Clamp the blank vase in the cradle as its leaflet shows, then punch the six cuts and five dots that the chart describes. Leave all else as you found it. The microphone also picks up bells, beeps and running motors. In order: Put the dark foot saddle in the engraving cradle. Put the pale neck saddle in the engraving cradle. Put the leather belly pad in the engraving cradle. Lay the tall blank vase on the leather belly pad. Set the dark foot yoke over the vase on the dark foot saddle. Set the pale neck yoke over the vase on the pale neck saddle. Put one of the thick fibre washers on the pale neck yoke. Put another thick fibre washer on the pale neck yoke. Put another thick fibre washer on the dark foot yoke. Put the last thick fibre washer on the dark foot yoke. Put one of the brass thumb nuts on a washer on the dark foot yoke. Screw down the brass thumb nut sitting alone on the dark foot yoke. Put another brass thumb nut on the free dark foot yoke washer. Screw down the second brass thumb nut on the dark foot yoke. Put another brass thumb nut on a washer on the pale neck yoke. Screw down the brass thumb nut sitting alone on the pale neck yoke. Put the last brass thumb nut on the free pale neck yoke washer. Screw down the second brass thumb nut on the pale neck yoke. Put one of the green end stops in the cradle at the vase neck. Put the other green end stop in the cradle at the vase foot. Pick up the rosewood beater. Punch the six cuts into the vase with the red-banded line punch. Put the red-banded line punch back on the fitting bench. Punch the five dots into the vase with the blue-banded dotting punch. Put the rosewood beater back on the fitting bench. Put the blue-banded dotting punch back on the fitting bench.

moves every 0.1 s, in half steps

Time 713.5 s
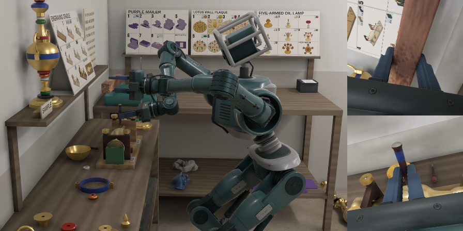C515 R444626715402520503503500600010e496567772 L439587688401498517498600500036e542576623

hold
R502500499
R500504500
R500506500
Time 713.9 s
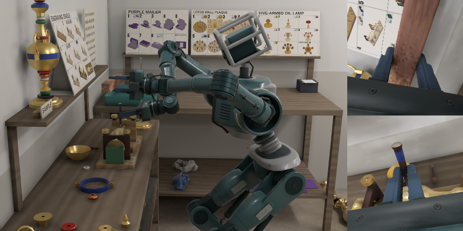C515 R444625715402520503503500600010e496567772 L439587688401498517498600500036e542575623

R500508500
R500510500
R500510500
hold
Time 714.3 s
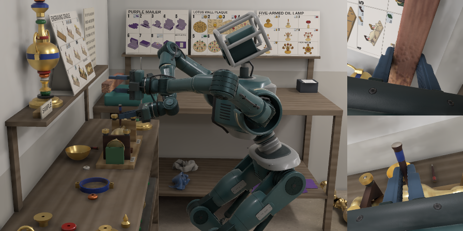C515 R444627715402520503503500600010e495568772 L439587688401498517498600500036e542575623

hold
hold
R500496500
R500490500
R503486500501500502500
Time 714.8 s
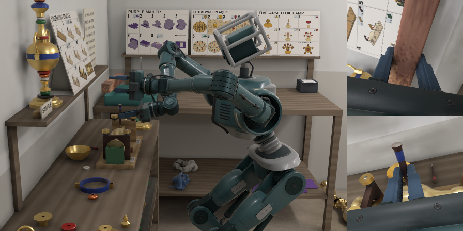C515 R444626715402520503503500600010e495568772 L439587688401498517498600500036e542576623

R506492500501500504500
R504500499
R501504502
R500506500
